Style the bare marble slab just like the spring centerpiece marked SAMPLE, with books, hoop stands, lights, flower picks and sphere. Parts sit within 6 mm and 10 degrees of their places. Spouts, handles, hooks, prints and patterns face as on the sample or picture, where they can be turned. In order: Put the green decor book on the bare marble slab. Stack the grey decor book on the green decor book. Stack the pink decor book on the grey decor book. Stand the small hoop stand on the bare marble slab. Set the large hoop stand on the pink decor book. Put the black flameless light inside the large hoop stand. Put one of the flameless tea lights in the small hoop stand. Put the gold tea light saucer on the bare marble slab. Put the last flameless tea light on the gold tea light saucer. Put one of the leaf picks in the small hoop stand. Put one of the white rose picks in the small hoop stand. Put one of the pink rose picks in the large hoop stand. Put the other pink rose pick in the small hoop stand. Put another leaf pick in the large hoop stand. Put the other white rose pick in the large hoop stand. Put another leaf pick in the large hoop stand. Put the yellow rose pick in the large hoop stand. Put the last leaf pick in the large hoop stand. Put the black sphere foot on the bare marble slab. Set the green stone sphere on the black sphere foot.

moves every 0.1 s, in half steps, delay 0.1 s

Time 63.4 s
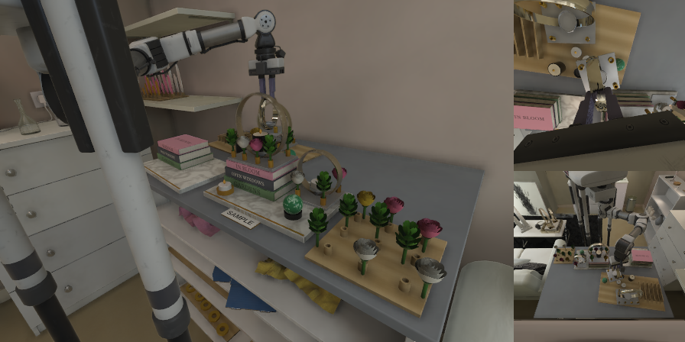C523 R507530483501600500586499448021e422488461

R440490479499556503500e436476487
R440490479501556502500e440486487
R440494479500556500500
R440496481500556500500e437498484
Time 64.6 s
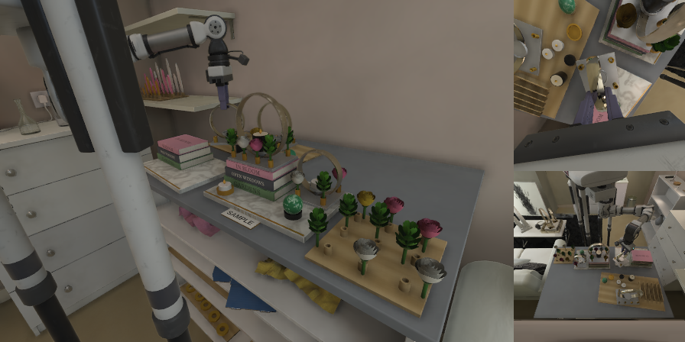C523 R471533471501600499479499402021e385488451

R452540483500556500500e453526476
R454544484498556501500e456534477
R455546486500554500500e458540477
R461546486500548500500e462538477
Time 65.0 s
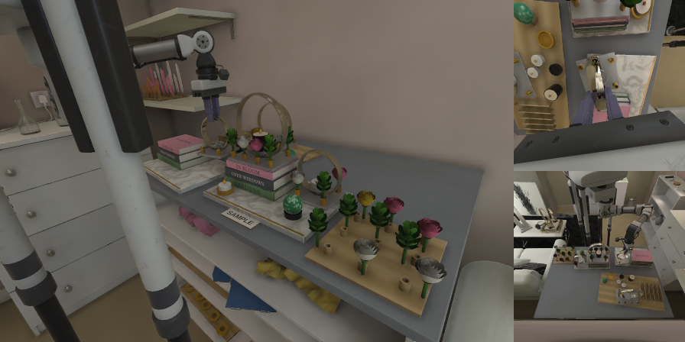C523 R461543467501600499442500419021e375492445

R473544490500532500500
R485538495498516501500
R495520498498506501500
R499506498500502500500
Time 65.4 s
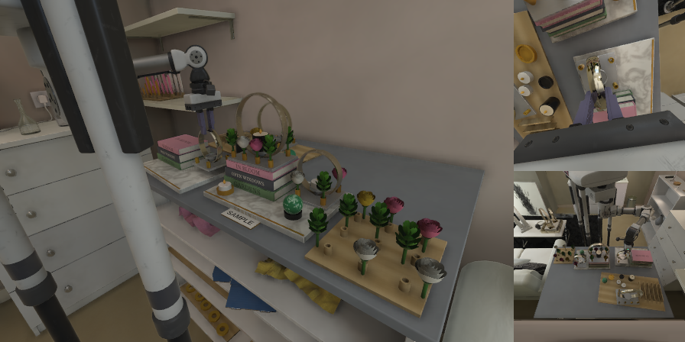C523 R456552465501600499426500432021e369499442

hold
hold
R500504500
R500510500501500502500
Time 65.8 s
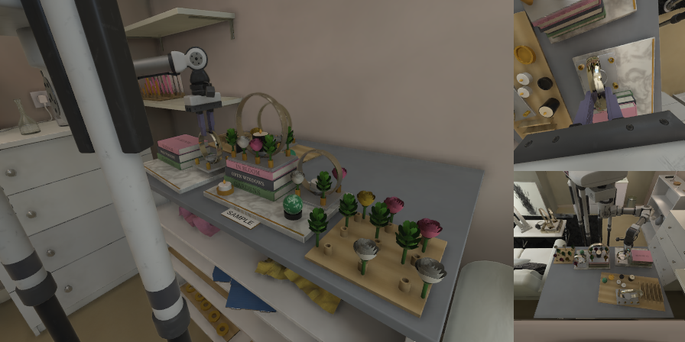C523 R456552465501600499426500433021e369500442

R500514500
R500514500501500502515
hold
hold
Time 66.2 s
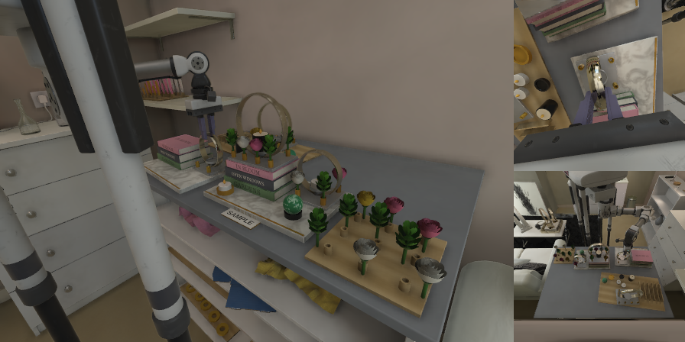C523 R456555465500600500426500433021e369501442

hold
R500500500
hold
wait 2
R500480500500500500516
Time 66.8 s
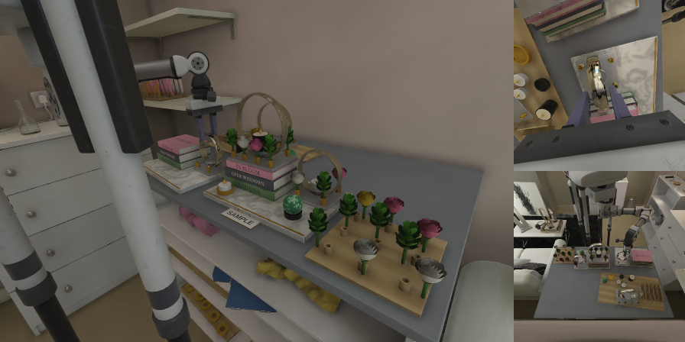C523 R456555465499600500426499433036e369501442

R503460503
R519444519503500501500
R539442539506498504500
R562450563507496508500
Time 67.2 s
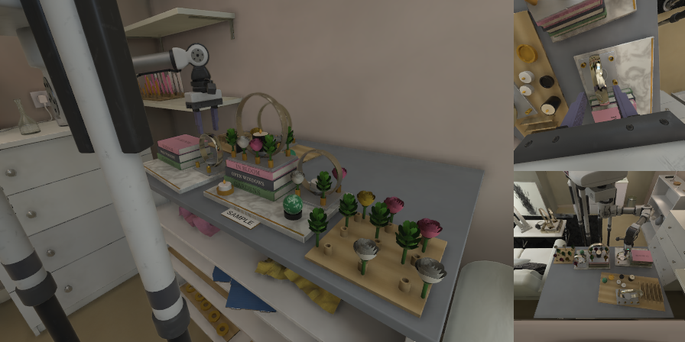C523 R457548467499600500426500433052e371497443

R579462578508496510500
R585468585510498509500
R587470586512498509500
R587472586512496509500
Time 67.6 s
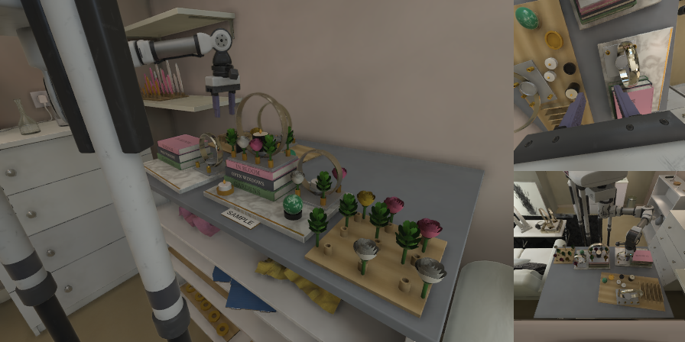C523 R472539482493600505428498431052e390489453

R586474588512496509500
R586478588512498511500
R588480588512498511500
R589486590512496511500
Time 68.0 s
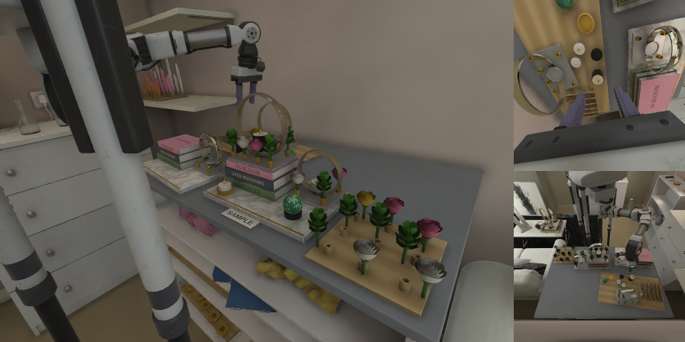C523 R490534500485598512430498429052e415484459

R586492588512496509500
R581502584512498509500
R573508574511498507500
R554510557510498505500
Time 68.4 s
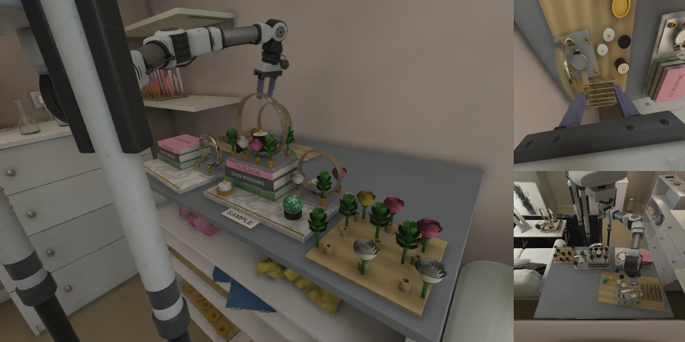C523 R508532518478596518431498427052e445484458

R535508539508500504500
R516506522505500502500
hold
R499502503503500501500
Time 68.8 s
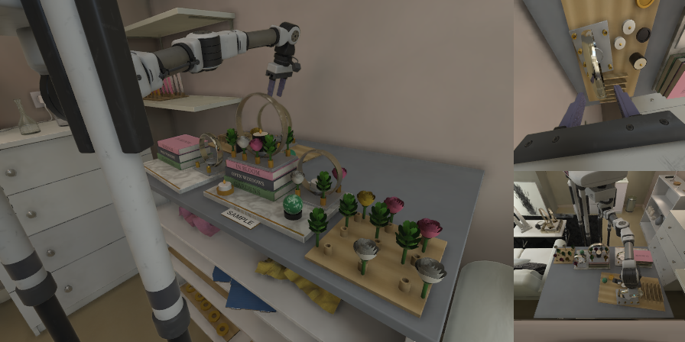C523 R516533526475594522432499427052e465488451

hold
hold
hold
hold
R495512504
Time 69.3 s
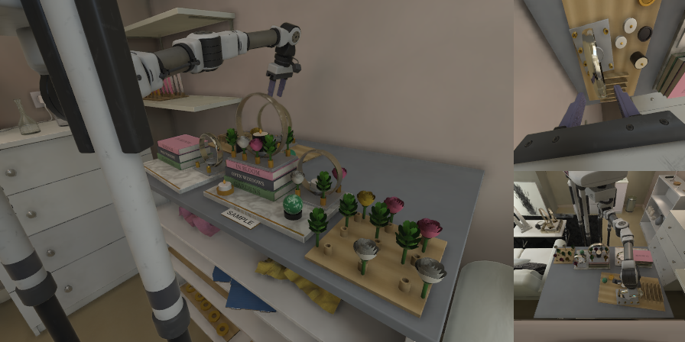C523 R516534526474594523432500427052e465488452

R493524509
R489532510
R491534510500500500460
R492532507500500500460
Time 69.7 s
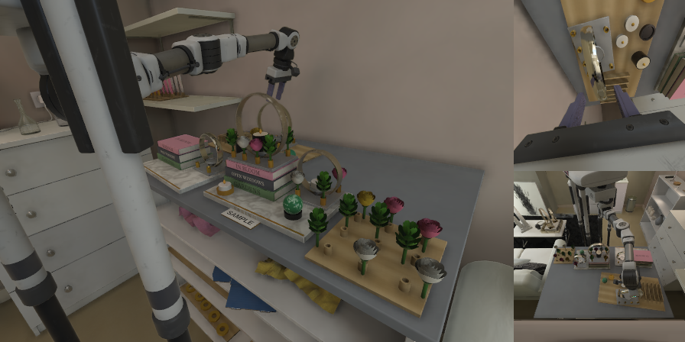C523 R515538528474594523432500427052e464490453

R494526506500500500460
R495514504500500500466
R499506503
R500502500
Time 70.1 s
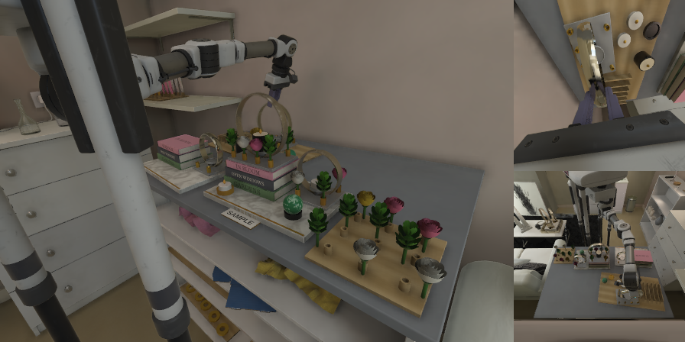C523 R513543529474594523432500427021e462492454

hold
hold
hold
hold
R499484498500498500500
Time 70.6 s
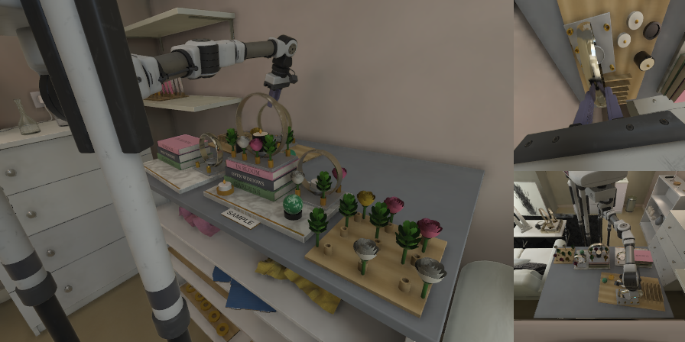C523 R513543529474594523432500427021e462492454

R502464493500494500500
R508446474502478499500
R512438451502460499500
R515440440502450499500
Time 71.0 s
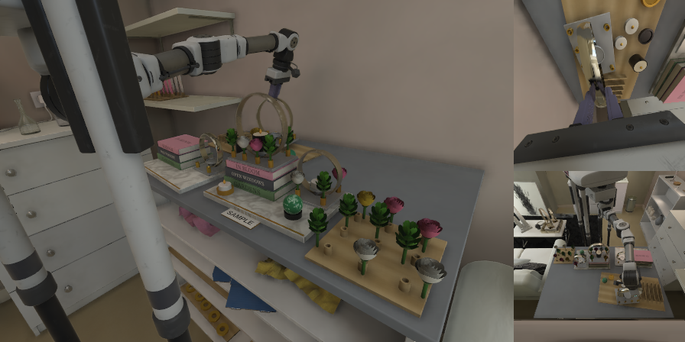C523 R514536526472594521441500419021e464490452

R508448440500446500500
R493454450502444499500
R473460459502444499500
R457462468502444499500
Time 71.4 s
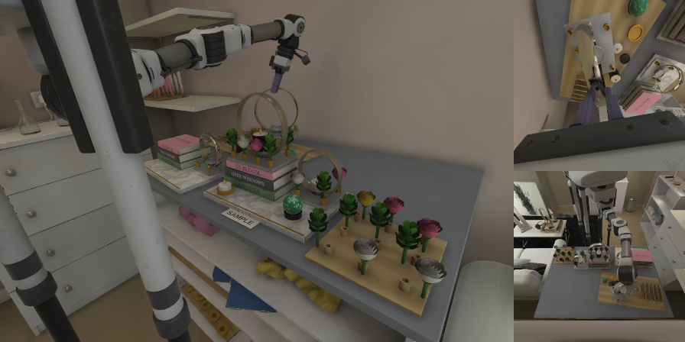C523 R515527514466594508477500403021e468485449

R448466474500444500500
R441470478500444500500e444468516
R436472482500444500500e434458511
R431472486500444500500e431458508
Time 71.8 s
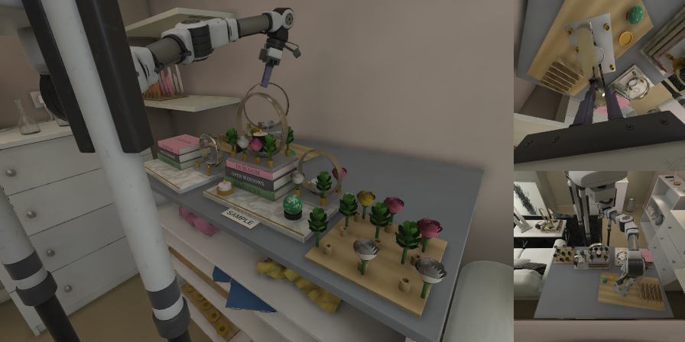C523 R504521509466594494517500402021e458481453

R430474487500444500500e431462508
R428474489501444502500e425466503
R425476491503444501500e421472505
R425476491502446499500e418476501
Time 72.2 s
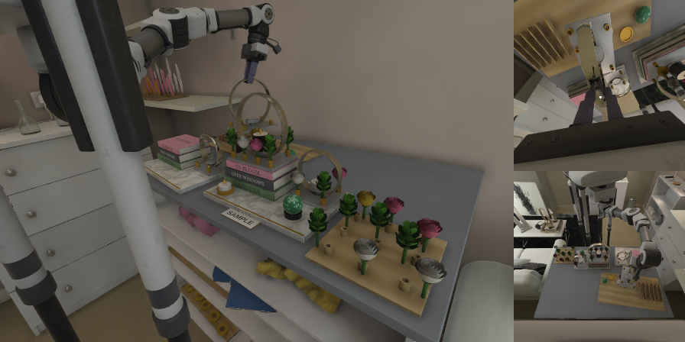C523 R489516506471594481555500417021e443473455

R423476493500444500500e420480496
R423476493500444500500e421480494
R423480493500444500500e418480491
R425482491500444500500
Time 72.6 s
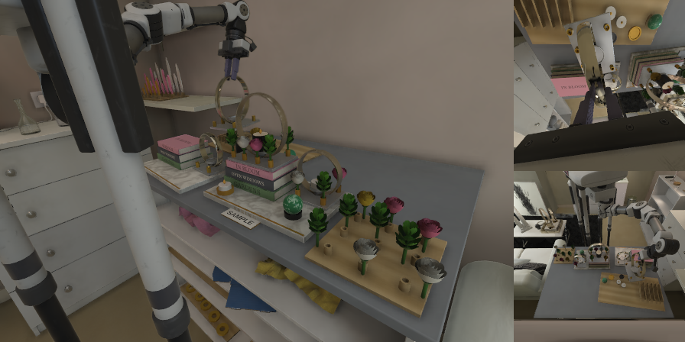C523 R473512504481594471584500446021e426468455

R425482491500444500500
R426484490501446502500
R426486490501446502500
R426488490500444500500
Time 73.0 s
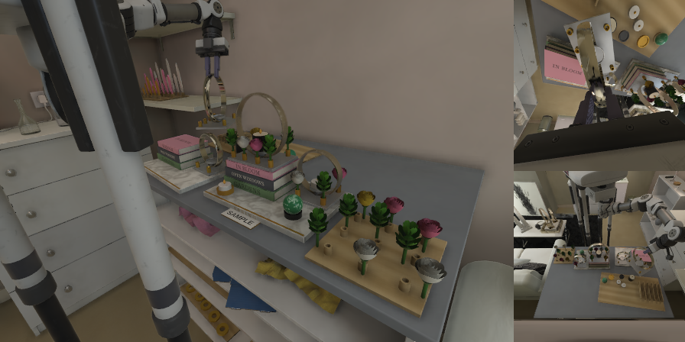C523 R457510502494594466599500483021e408464451

R426492488500444500500
R427496485500444500500e419498463
R428502483498446501500e413516465
R428508481498446501500e410524462
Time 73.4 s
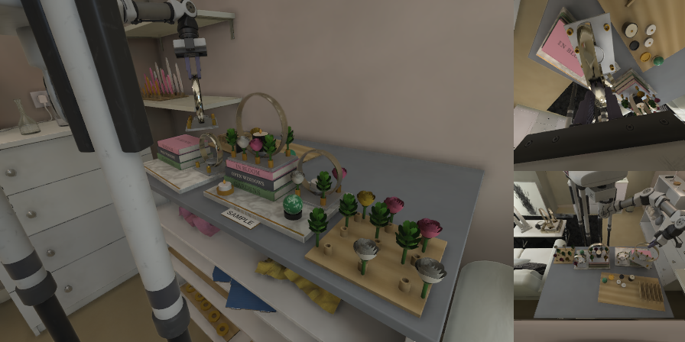C523 R442509500509594467597500525021e391462444

R427514479500446500500e412522455
R433520479500448500500e419524452
R440524481500454500500e433520454
R462528488497470499500e457514468
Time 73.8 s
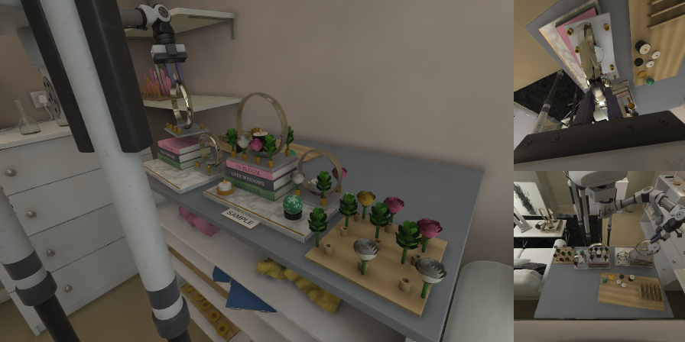C523 R428513495520594473580500559021e373467434

R479528495498484501500
R495518498
hold
hold
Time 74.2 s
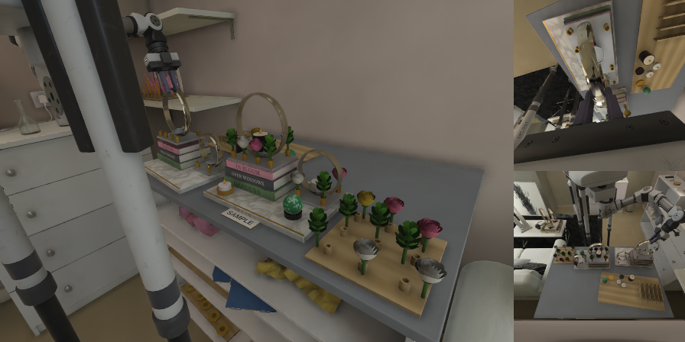C523 R424519494523594475573500568021e366469430

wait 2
R499502498499500498500
R501508497
R501512497
R502512499500500500515
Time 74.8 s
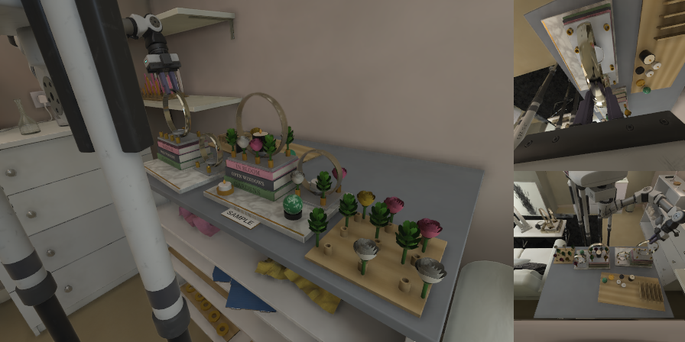C523 R424520494524594474574500568021e366470430

R499506498
R499500498
hold
hold
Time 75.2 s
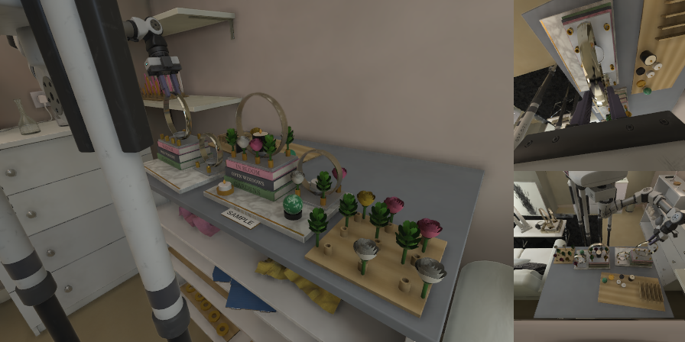C523 R424522494524594474573500568035e365471430

hold
hold
hold
R496480506500500500536
R496460512500504500500
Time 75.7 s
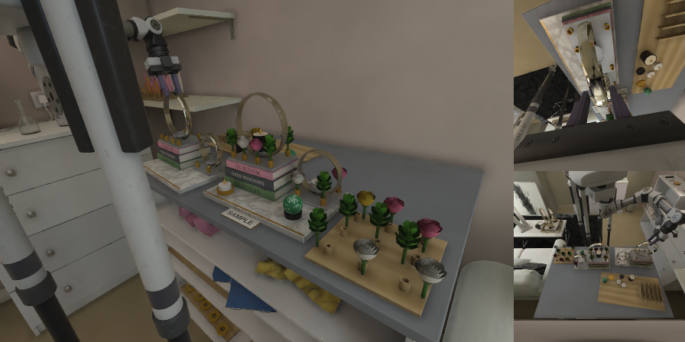C523 R424521494524594474574500568036e365471430

R512448517505516502500
R533450520510532505500
R552474520513546506500
R562500519513552508500
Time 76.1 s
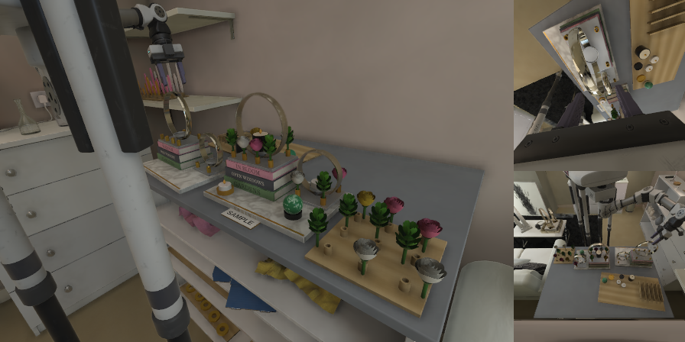C523 R428511497518595475583499555064e371467433

R563524516512556509500
R560538513510556509500
R557546512507556508500
R558550514505556509500
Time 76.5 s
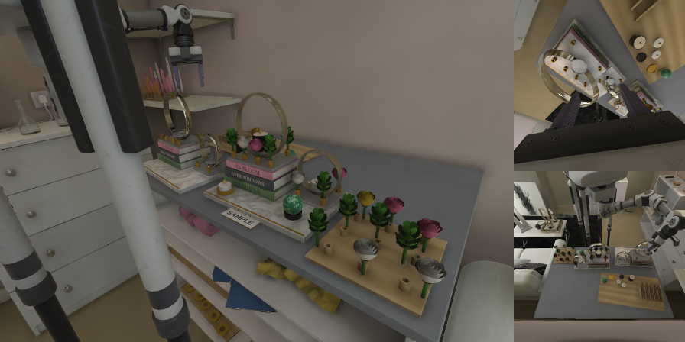C523 R440517501502598479598501518072e382468442

R556554514503556509500
R555556512501556510500
R555556512500556511500
R555558512498556511500
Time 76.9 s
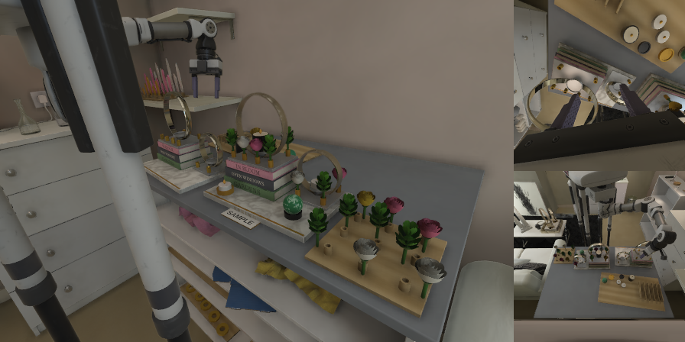C523 R452528503487598482597508477072e393473450

R553558513496556512500
R551558514494556513500
R553558513492554513500
R553560511488554515500
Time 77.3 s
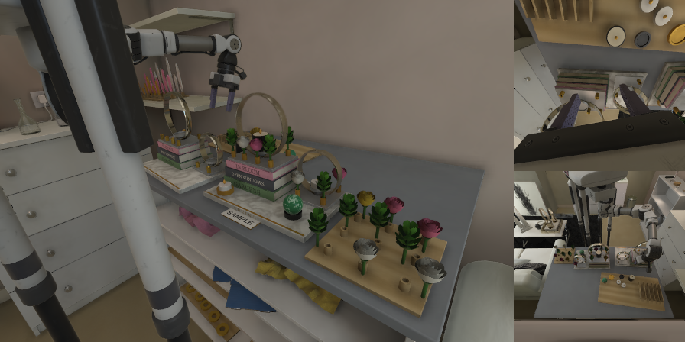C523 R463541506472595487578514440072e407479457

R553560511486554514500e584526515
R551560512484554514500e590518509
R549560512484552514500
R548560511482552515500
